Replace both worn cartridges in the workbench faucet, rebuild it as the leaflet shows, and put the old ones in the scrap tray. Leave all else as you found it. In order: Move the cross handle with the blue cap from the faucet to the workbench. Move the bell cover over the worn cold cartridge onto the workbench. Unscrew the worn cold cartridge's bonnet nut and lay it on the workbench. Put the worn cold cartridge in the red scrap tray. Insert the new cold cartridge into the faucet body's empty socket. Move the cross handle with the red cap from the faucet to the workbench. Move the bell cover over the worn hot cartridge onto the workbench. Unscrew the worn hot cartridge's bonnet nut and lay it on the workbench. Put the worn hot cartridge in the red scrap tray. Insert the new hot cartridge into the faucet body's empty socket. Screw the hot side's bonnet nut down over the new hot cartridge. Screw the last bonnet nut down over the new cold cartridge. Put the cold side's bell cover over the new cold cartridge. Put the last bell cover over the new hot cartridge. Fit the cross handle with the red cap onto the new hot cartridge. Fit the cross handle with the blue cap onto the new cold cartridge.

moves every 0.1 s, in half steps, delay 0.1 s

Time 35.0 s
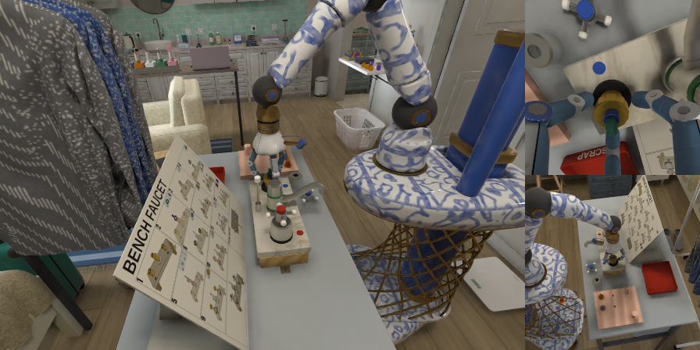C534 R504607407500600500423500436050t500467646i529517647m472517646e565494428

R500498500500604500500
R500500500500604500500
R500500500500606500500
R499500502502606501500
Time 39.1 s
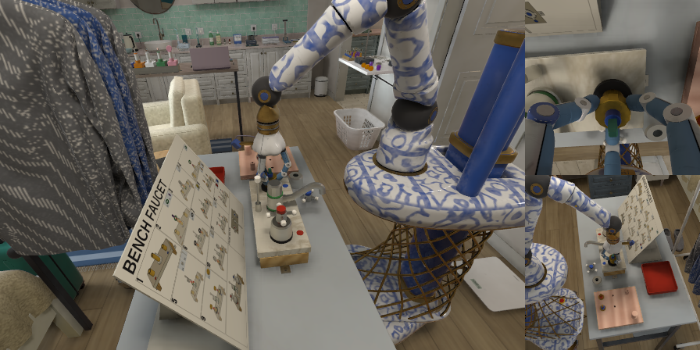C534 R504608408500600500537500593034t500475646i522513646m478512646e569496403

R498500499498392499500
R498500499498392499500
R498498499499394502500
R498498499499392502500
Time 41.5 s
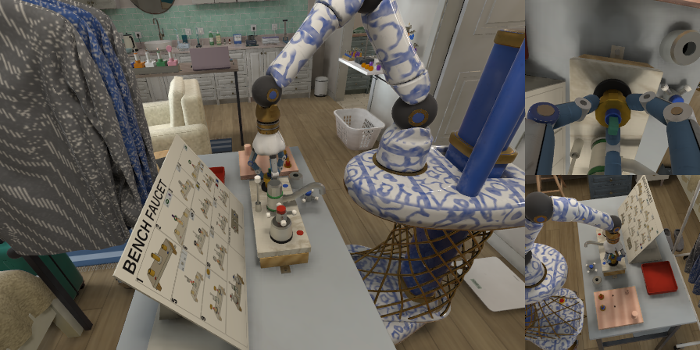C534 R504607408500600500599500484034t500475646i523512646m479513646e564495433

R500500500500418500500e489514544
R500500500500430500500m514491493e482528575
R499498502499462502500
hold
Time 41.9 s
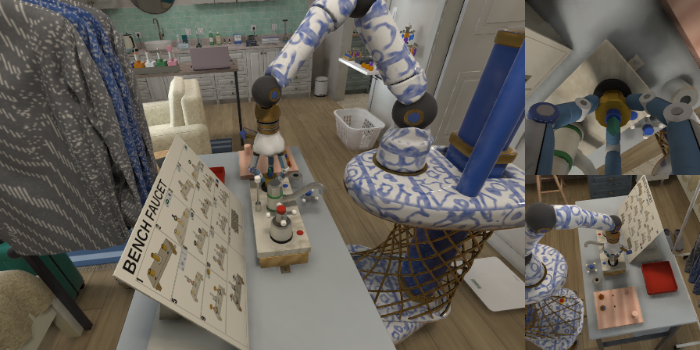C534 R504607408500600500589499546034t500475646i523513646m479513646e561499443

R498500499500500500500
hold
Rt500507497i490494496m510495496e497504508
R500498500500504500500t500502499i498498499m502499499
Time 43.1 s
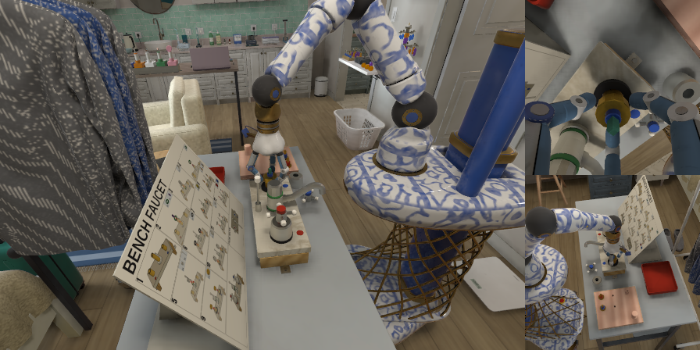C534 R504607408500600500595500531044t500470646i526515646m474515646e562499444

R500498500500604500500
R500498500500604500500
R500500500501604498500
R500500500501604498500
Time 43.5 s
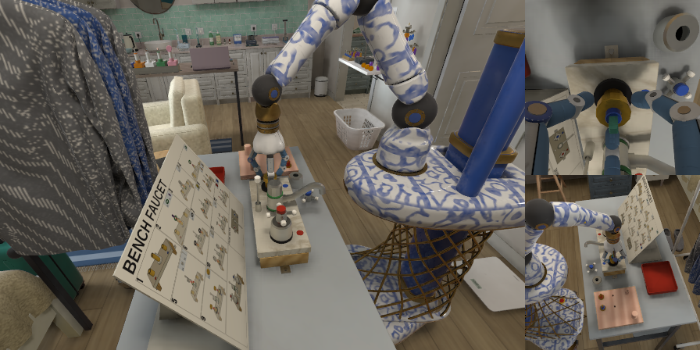C534 R503607408500600500590500456049t500468646i528517646m471516646e564496437

R500500500500604500500
R500500500502604501500
R500500500501604498500
R500498500500604500500
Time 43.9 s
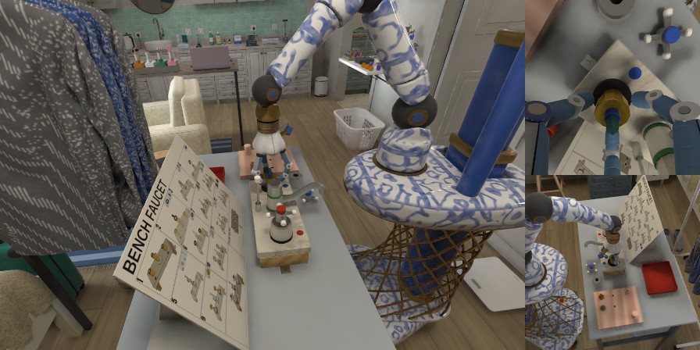C534 R504607408500600500522500402050t500467646i529517646m471516646e565495432

R500498500500604500500
R502500501500602500500
R500500500501602498500
R500500500501604498500
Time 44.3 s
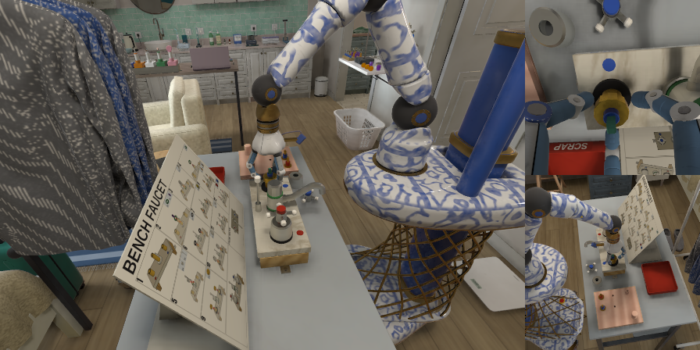C534 R504607408500600500446500416050t500467646i529517646m471516646e566494427

R500500500500604500500
R500500500502604501500
R500498500502604501500
R500498500500604500500
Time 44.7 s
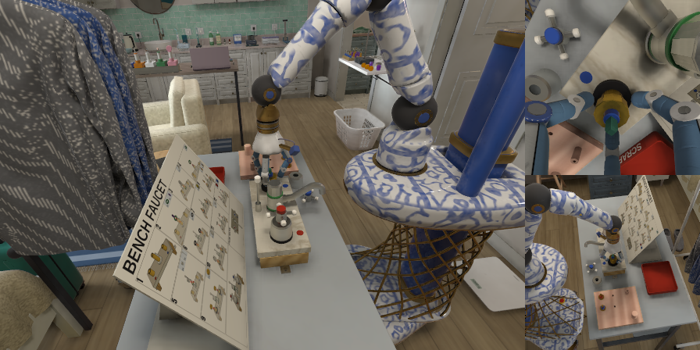C534 R504607408500600500402500480050t500467646i529517646m471516646e566494422

R500500503500604500500
R500500500500604500500
R501500498500602500500
R500500500500604500500
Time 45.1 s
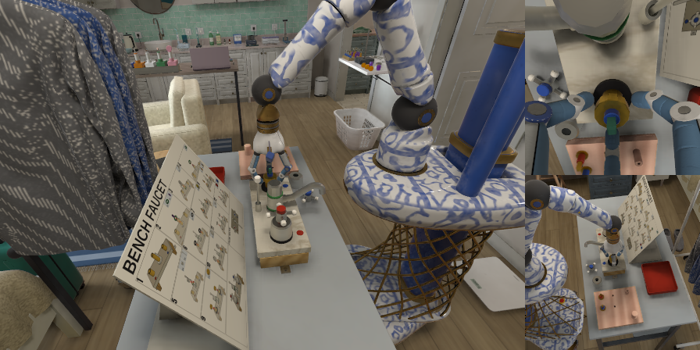C534 R504607408500600500412500547050t500467646i529517646m471516646e567494418

R499500502501604498500
R500500500501604498500
R500500500502604501500
R500500500502604501500
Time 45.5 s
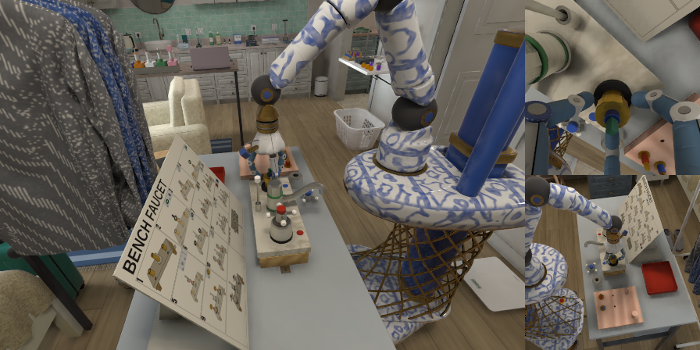C534 R503607408501600500471500596050t500467646i529517646m471516646e567494414

R500500500500604500500
R500500500500602500500
R502500501501602498500
R502500501501604498500
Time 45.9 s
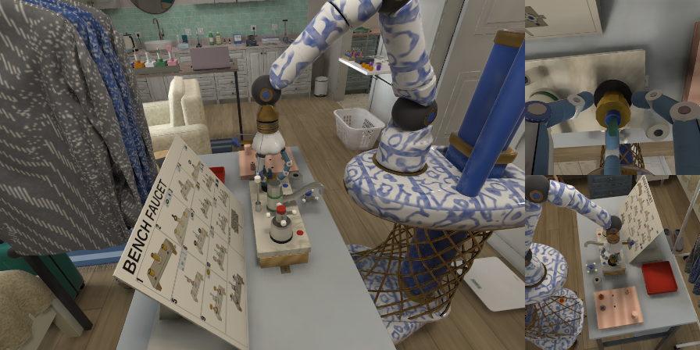C534 R503607408500600500548500588050t500467646i529517646m471516646e568495409

R500500500500604500500
R500500500500604500500
R500500500501592498500t500502500i497498500m503499500e504510459
R500500500503556500500t500508500i493495500m508496500e504512459
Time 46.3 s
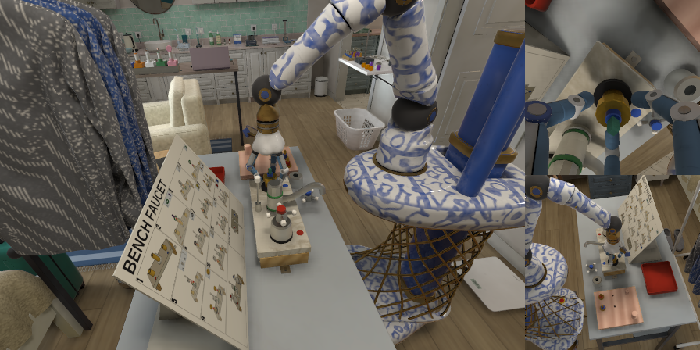C534 R504607408500600499598500518050t500467646i529517646m471516646e569496404

R501498498502520501500t500502500i497498499m503499499
Rt500499500i500500501m500500501
Rt500502501i497499501m502499501
R498500499i497498501m503498501
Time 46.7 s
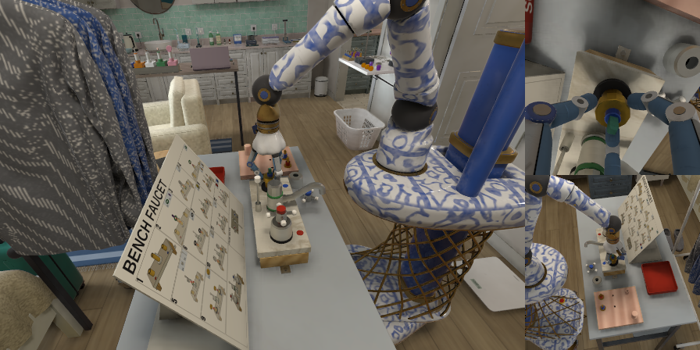C534 R504607408500600500600500492041t500471646i525514646m475514646e570497399

Ri495497500m505497500
Rt500502499i495497498m504498498
R500500500500486500500t500507497i489494495m510494495e500504490
R500500500500446500500t500511495i484491492m514492493e500502493
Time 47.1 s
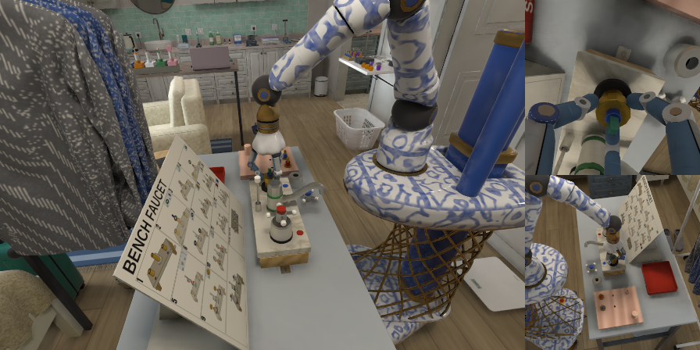C534 R504607408500600500600500492037t500474647i523513647m477513647e569497399

R500500500500410500500i484490492m515492493
R500498500498396499500t500512495i482489491m517491492
R500498500497394500500t500514494i480487489m520490490
R500498500499394502500t500516493i478486488m522489489
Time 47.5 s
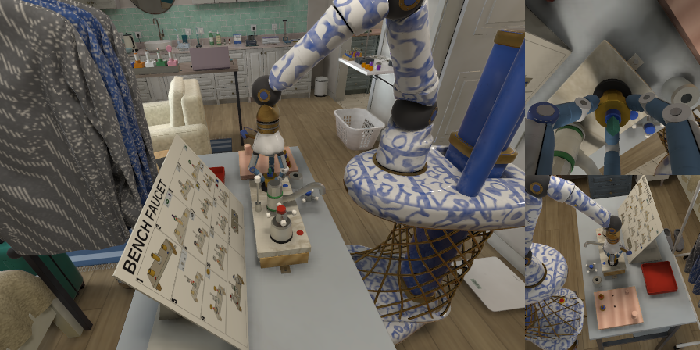C534 R504607408501600500588499548034t500475646i522513646m478512646e569497401

R500498500499394502500m523488488
R500498500500394500500
R500498500500392500500
R498498499497394500500
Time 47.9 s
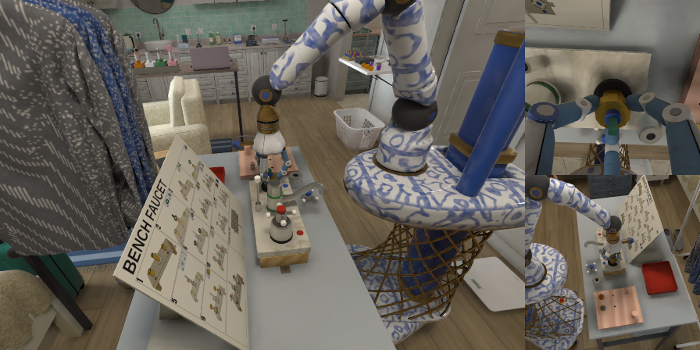C534 R504607408500600500526500597033t500475646i522513646m478512646e569495407

R498498499497394500500
R498498499500394500500
R498498499500394500500
R498498499497394500500
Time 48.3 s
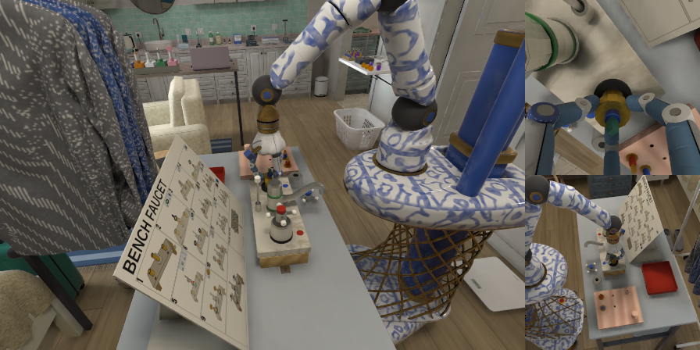C534 R504607408500600500448500585033t500475646i521513646m478511646e568494412

R498498499497394500500
R498496499500394500500i480485488m524490488
R498496499500394500500
R498498499500394500500
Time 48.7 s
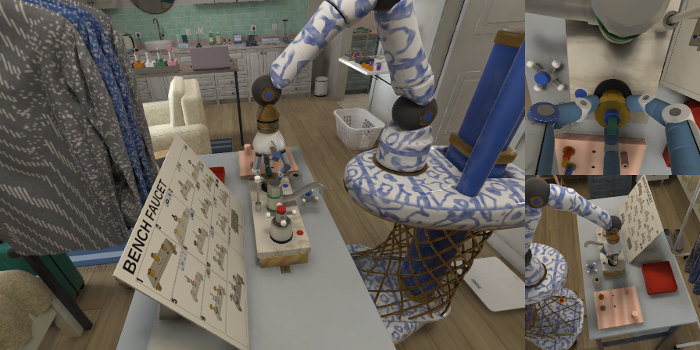C534 R504607408500600500402500521033t500475646i521513646m478511646e567494417

R501498498499394502500
R501498498497394500500
R501498498498394499500
R501498498500394500500
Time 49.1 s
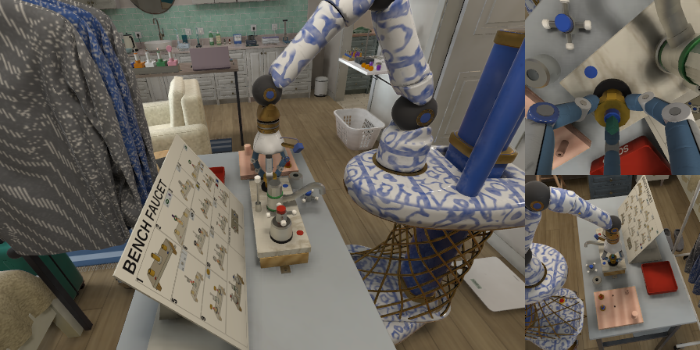C534 R504607408500600500417500444033t500475646i522512646m479512646e567494421

R501496498500394500500
R500496500500394500500
R500498500500392500500
R500498500500394500500t500517493i478487488m521490489
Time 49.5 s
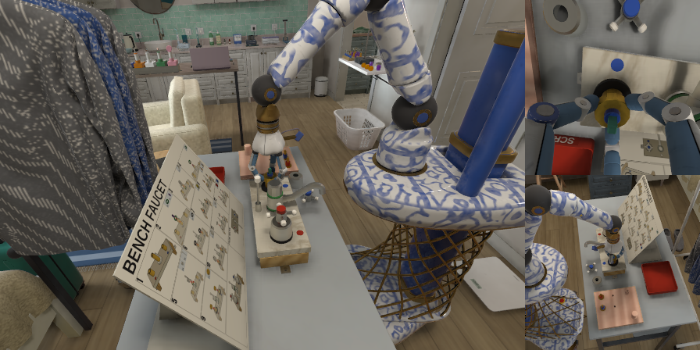C534 R503607408500600500484500401033t500475646i522512646m479512646e566494426

R500496500498394499500
R500496500498394499500
R500498500500392500500
R500498500500394500500
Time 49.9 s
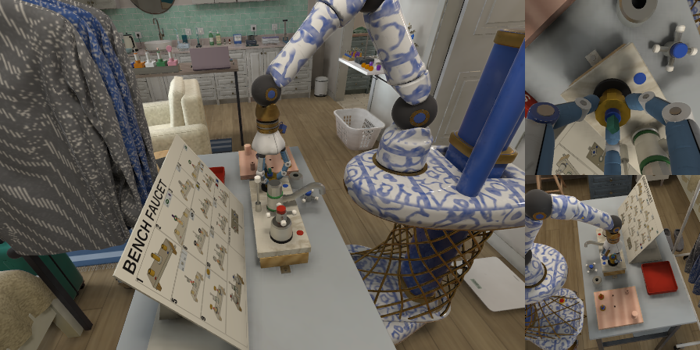C534 R504607408500600500552500414033t500475646i523512646m479512646e565495430

R500498500500394500500
R500498500499392502500
R500498500497394500500
R500498500498394499500e489514544
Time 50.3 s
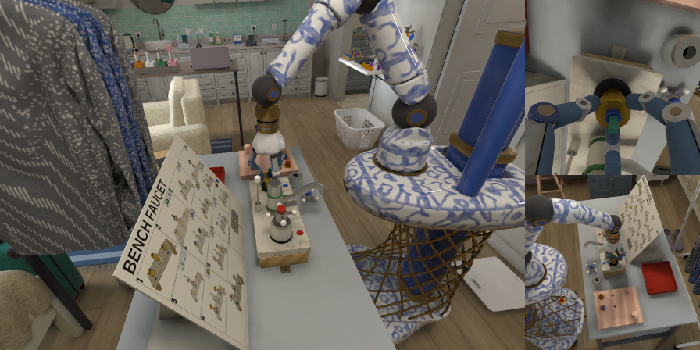C534 R504607408500600500599500488033t500475646i523512646m480512646e564496436

R500496500500406500500e484524565
R500492500500448500500i477486488m521488489
R499490502500484500500
Rt500513495i481489491m517490492
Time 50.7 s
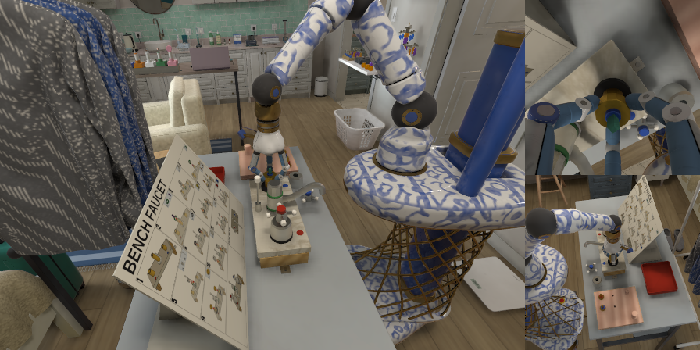C534 R504606408500600500588500548033t500475646i523512646m480513646e562499446

R500498500t500511495i483491492m514492493
hold
hold
R500486500t500511496i484490492m515492493
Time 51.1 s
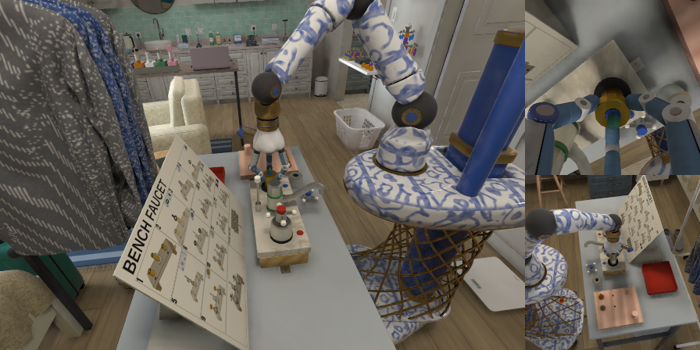C534 R504605408500600500586500551034t500475646i522512646m479512646e562499446

R500472500500504500500e510498514
R500454500500516500500e516496519
R497440500500532500500e519494518
R492444504500546500500t500513495i483490492m516492493e515494510
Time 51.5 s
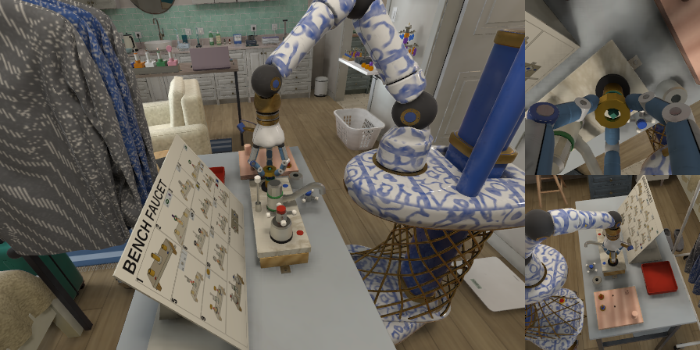C534 R504599408500600500589500546034t500475646i522512646m479512646e564499448

R484464513500556500500t500515494i481489490m518491491
R465500529500562500500t500516493i478487488m521489489
R447532541500566500500t500517493i477487488
R434556549500570500500
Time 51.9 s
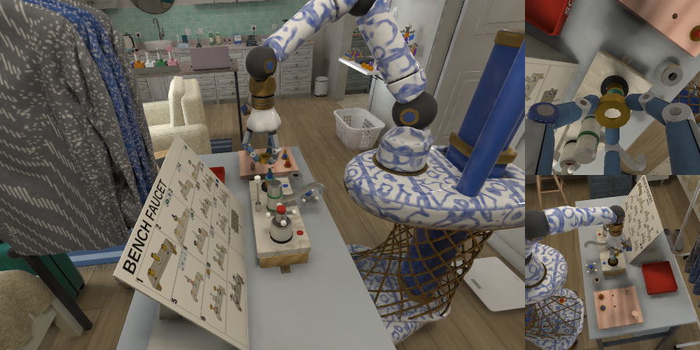C534 R499592411500600500600500507034t500475646i522512646m479512646e565498449

R434568549500570500500
R438576550500568500500
R443580546502568501500
R462580530502564501500
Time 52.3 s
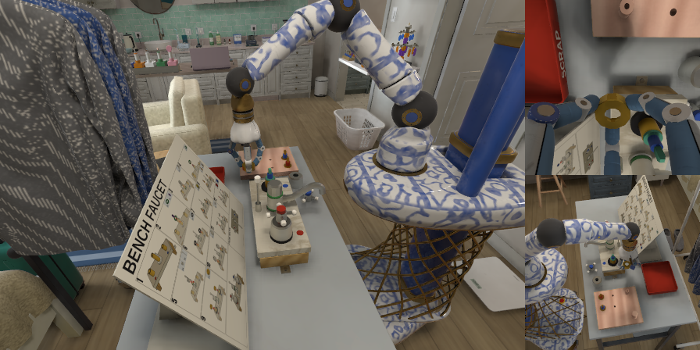C534 R485607422501600499589499455033t500475646i522512646m479512646e553508450

R481576513500560503500
R494568505500552503500
R499558502502542501500
R501538498502524501500
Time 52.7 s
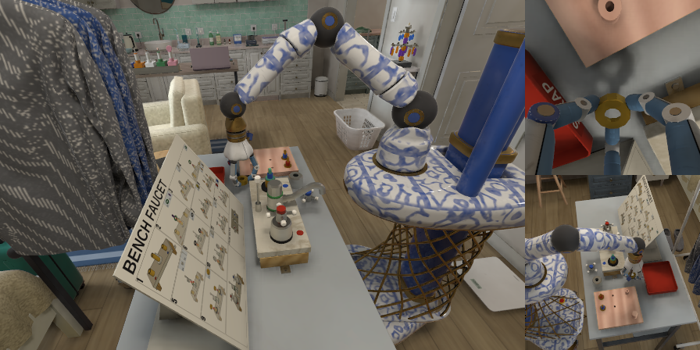C534 R480622426501600499564499423033t500475646i522512646m479512646e545516449

R503522500
R502510501
hold
hold
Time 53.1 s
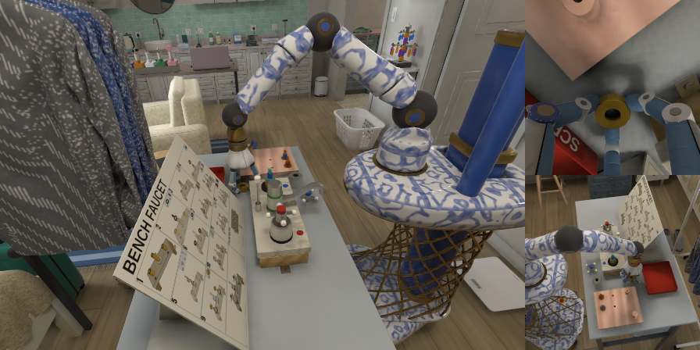C534 R480629426500600500551500414033t500475646i522513646m479512646e542518448

R500502500t500509497i489493495m511494495
R500500500t500501500i499500500m501500500
Rt500499500i501500500m499500500
Rt500498500i501501500m499501500
Rt500498500i502501500m499501500
Rt500498500i502501500m498501500
R500492500500500500500t500494500i506503500m495504500
R500482500500502500500t500493500i506504500m494505500
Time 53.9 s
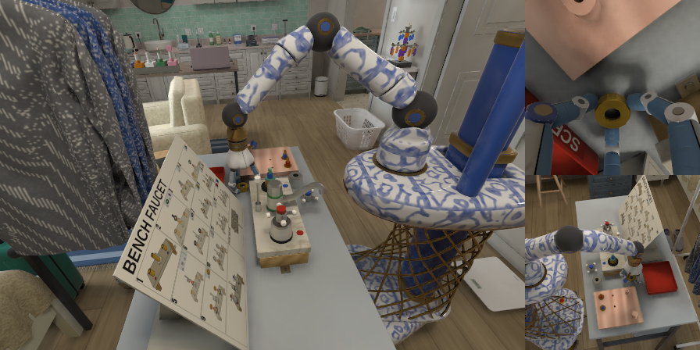C534 R480629426500600500551500414039t500472646i524514646m476513646e543518448

R501464498500514500500t500496500i504502500m496503500
R504448498500526500500t500503500i498499500m502499500
R509428494500532500500t500510500i491495500m508495500
R516414487500536500500t500503499i495497499m504497499
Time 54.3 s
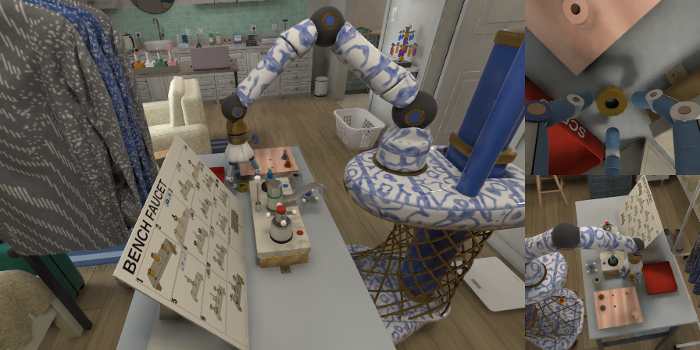C534 R480622426500600500542500409049t500467646i528517646m472516646e546514447

R529412476498538499500t500513495i482490493m517490493
R541418470500540497500t500503500i498499500m502499500
R552426461501542498500t500501502i499499502m501500502
R561438455501542498500t500498503m496502504
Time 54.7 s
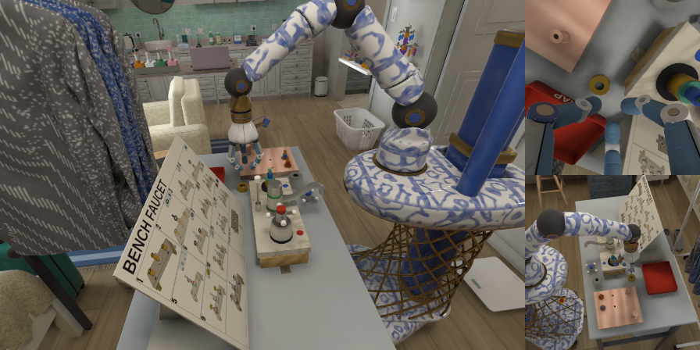C534 R486603421500600500514500401022t500479644i515509643m484509643e556502441

R564456450500542497500t500507498i490494496m510494496
R563478451498540499500t500501500i501500500m500500501
R547508464498538499500m498501501
R530534477500536497500
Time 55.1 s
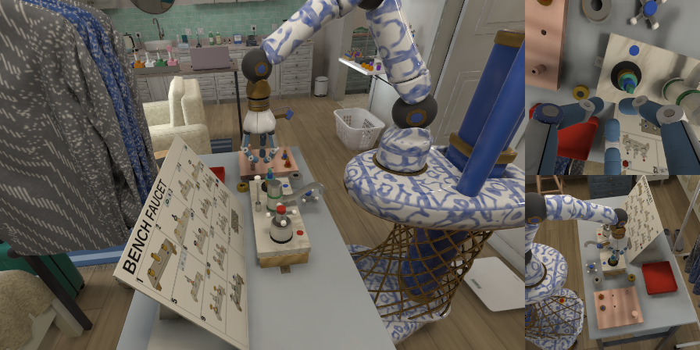C534 R499593411499600500483500401019t500480645i514508644m486508644e569493434

R512546489500528497500
R504542498500522500500
R500532500500512500500
R499520502500504500500t500502500i498499500m503499500
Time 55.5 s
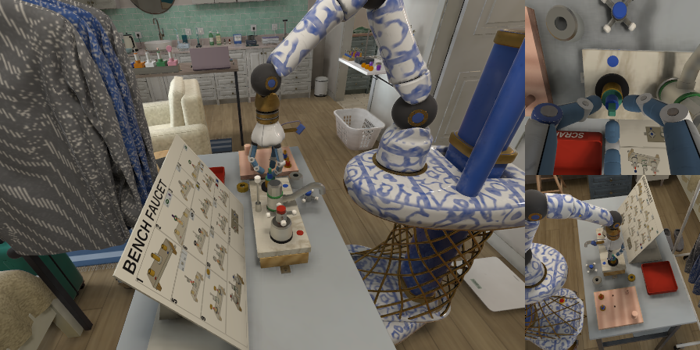C534 R504602408500600500461500408029t500477646i520511646m481511647e568493432

R500510500t500508500i493497500m508496500
R501504498t500505500i497498500m503498499
R500502500t500508496i489494495m511493494
Rt500501500i499499500m502499500
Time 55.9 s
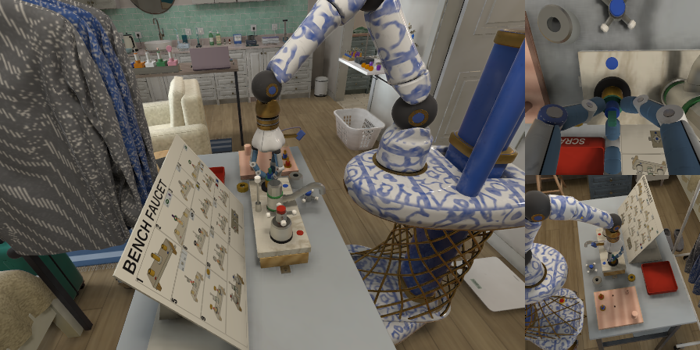C534 R504605408500600500459500409019t500483646i516509646m485509647e566494432

Rt500498501i498499501m502499501
Rt500509497i489494495m510494495
Rt500521488i475486482m524486482
Rt500525484i470483475m529483475
hold
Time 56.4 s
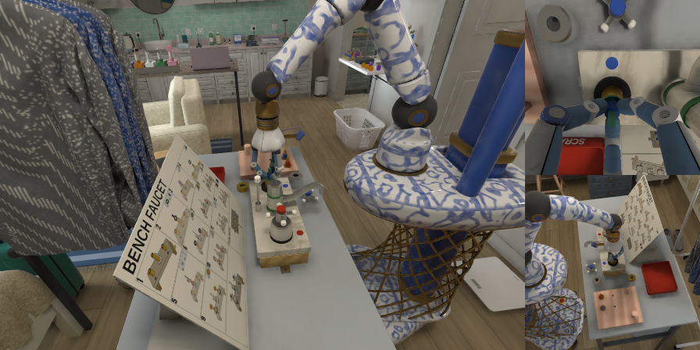C534 R503605408500600500459500409013t500485646i513507646m488507645e566494432

Rm528483476
Rt500524485i470483475m529483475
Rt500524484i470483474m529483474
R500496500i469482473m530482473
R500494500t500525484
Rt500526483i468482472m531481472
Ri468482471
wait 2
R500488500
R500480500
R500474500
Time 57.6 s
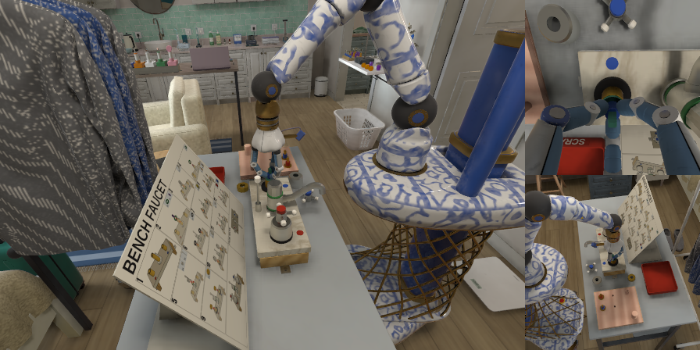C534 R503605408500600500459500409010t500486645i512507645m489507645e566494432

R500472500
R500464500500496500500
R496468502500494500500
R475484507500492500500
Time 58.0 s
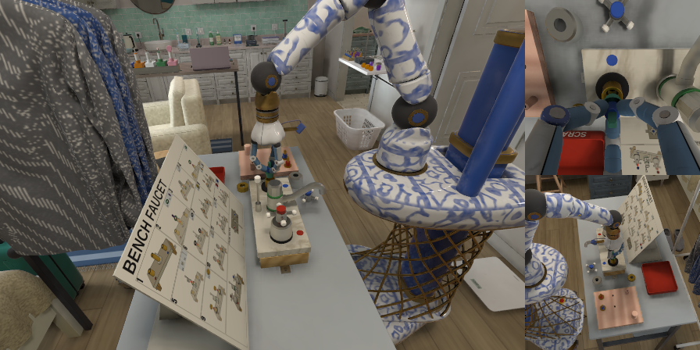C534 R503600408500600500460500408010t500486645i512507644m489507644e569493431

R449502510500490500500
R425516516500490500500
R413522520500490500500
R410528520500490500500
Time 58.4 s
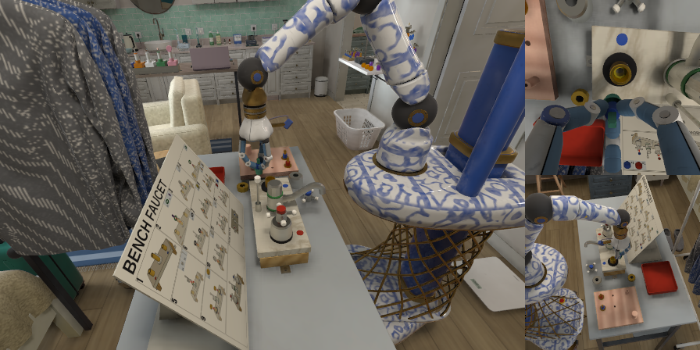C534 R493598410500600500467500406010t500486645i512507644m489507644e562497433

R407532521500488500500
R407534521499488502500
R407536521500490503500
R413534520500490503500
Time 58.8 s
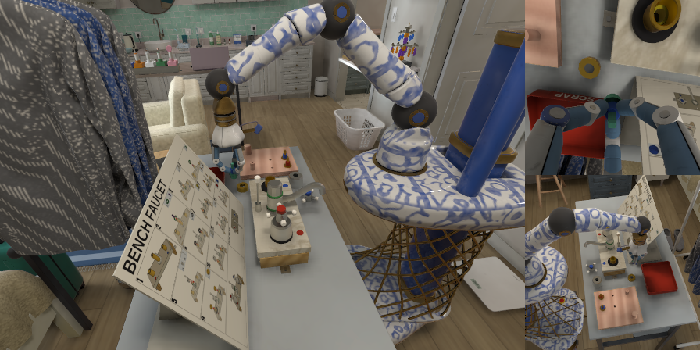C534 R473605414501600499475500403010t500486645i512507644m489507644e545511436

R421532515500490503500
R442524513500490503500
R464516506500492503500
R483506503
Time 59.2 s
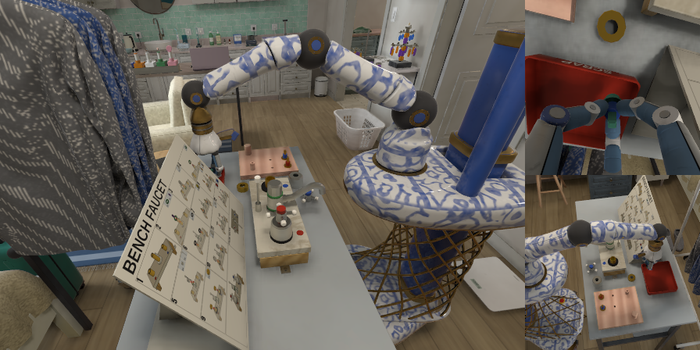C534 R457611418501600500482500402010t500486645i511507644m489507644e534528435

R494502501
hold
hold
hold
hold
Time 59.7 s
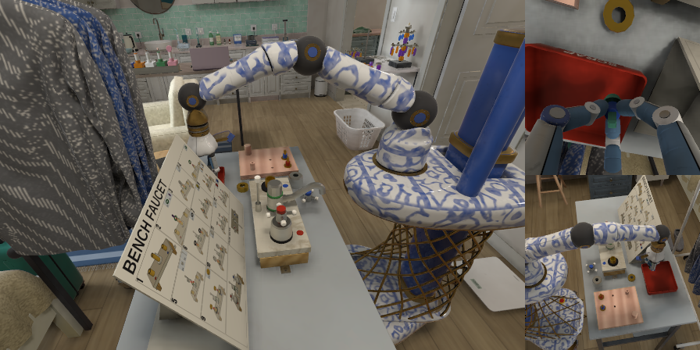C534 R454612418500600500484500401010t500486645i511507644m489507644e532530434

R500506500500498500500t500521487i473485479m526485479
R500514500t500518489i477488483m523487483
R500534500t500515491i480490486m520489486
R502548501t500513493i482491489m517490489
R500544500t500512494i484491490m516491490
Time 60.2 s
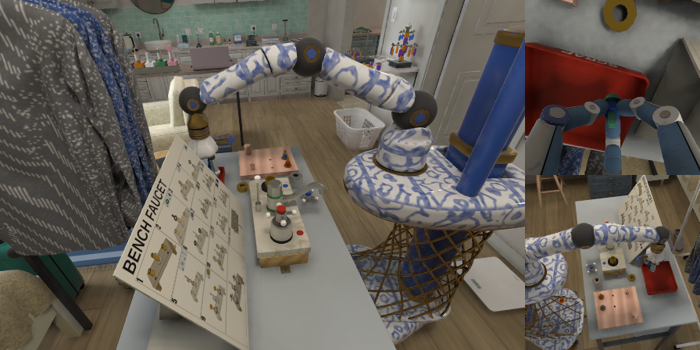C534 R454616418500600500485500401011t500486645i512507645m489507645e532532434

R500528500t500511495i485492491m515492491
Rm514492491
R500502500t500511495i486493492m513493492
Rt500510495
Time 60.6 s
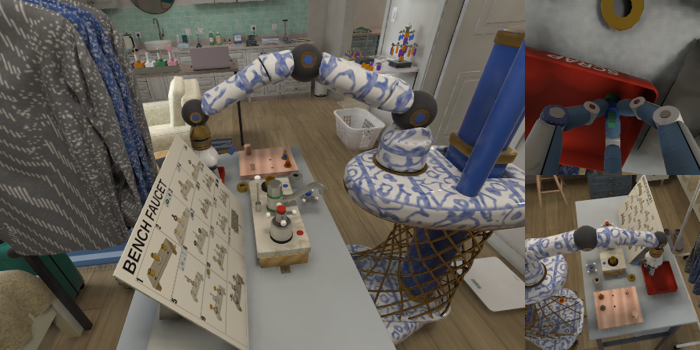C534 R454623418500600500485500401012t500485645i512507645m489507645e530534434

Ri487494493
Rt500507496i490495495m510495494
Rt500503499i497498498m504498498
R500498500t500499500i501500500m499500500
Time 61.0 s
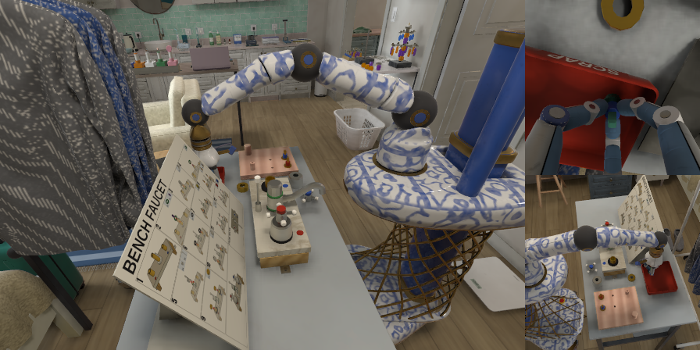C534 R454623418500600500485500401012t500485645i512508645m489507645e530534434

Rt500499500m499500500
Rt500498500i501501500m499501500
Rt500498500i501501500m498501500
R500498500
R500490500t500498500i502501500m498501500
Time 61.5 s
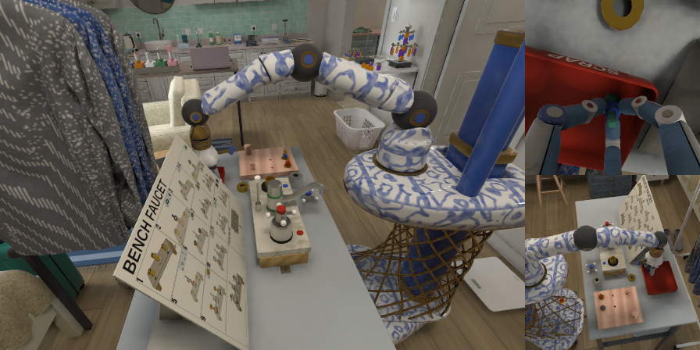C534 R454623418500600500485500401017t500483646i514509645m486508645e530534434

R500478500500502500500t500497500i503501500m497502500
R500460500500504500500t500497501i504502501m496502501
R505448503500506500500t500497501m496502501
R520452514500506500500
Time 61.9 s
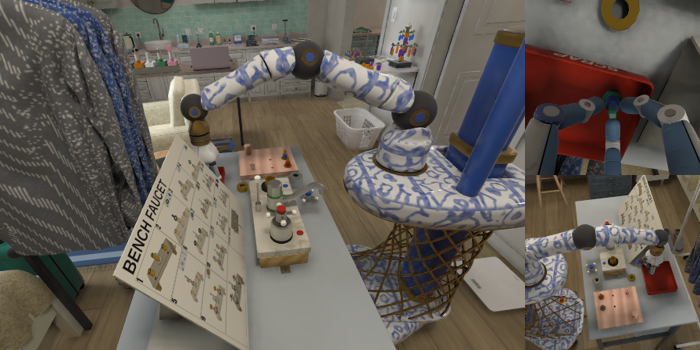C534 R454618418500600500483500401023t500480646i517510646m483510645e531532434

R541464529498506499500i502501500
R563478546498508499500t500499500
R581488559501508498500i501500500
R589492565501508498500
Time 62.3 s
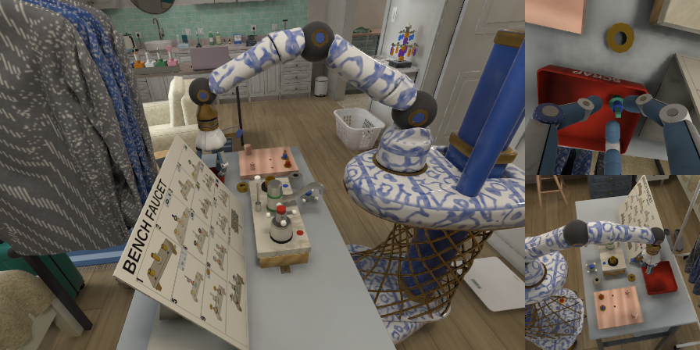C534 R460611423500600499479499402028t500478646i519511646m481511646e539520439

R589496565501508498500
R589498565500508497500
R589498565498508499500
R588500566500508500500
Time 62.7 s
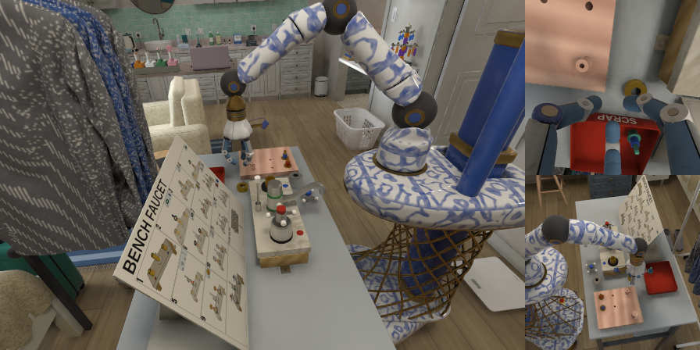C534 R482609439500600500472500404029t500477646i520511646m481511646e553506446

R586502565501508498500
R587502564500510497500
R589502565500508497500
R584502561501506498500
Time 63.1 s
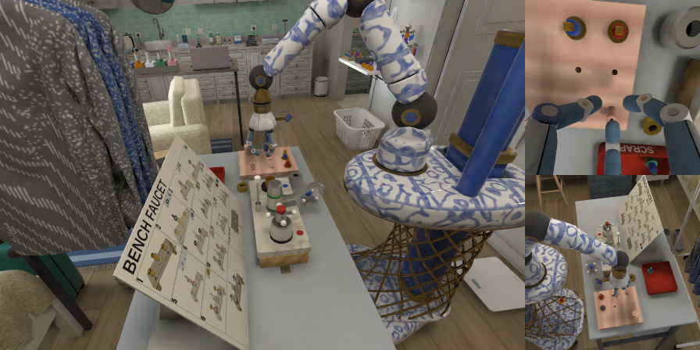C534 R501610453499600500466499406029t500477646i520511646m481511646e567497450

R578502557501508498500
R559502544500508497500
R537500528500506497500
R516500511
